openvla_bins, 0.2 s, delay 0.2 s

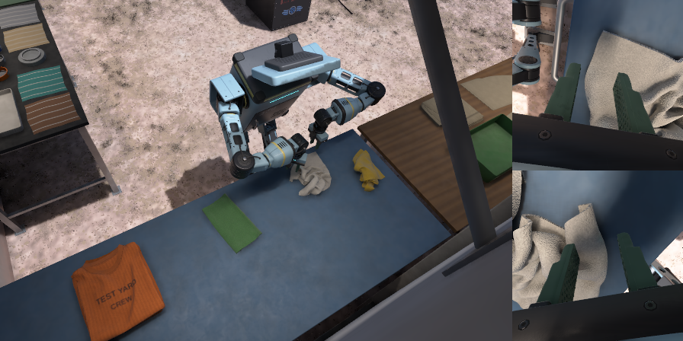R 185 -12 1753, -6 55 83, -96 -26 10, 40. L 316 -141 1849, -5 56 82, 51 73 -46, 34. Base. Camera 2323, 6 -56 -83

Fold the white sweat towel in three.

128 133 135 126 130 124 64 128 134 134 128 131 132 61 128 128 128
